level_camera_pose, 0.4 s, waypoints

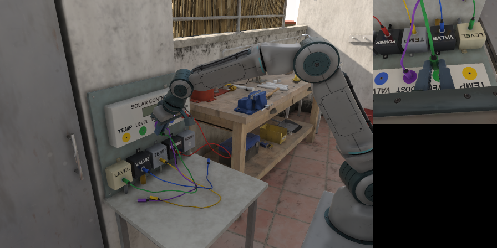R -105 367 837, -40 83 38, -67 1 -74, 12. Base. Camera 637, -1 38 92, 100 3 0
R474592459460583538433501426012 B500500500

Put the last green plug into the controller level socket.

R466598465460583538433501426000
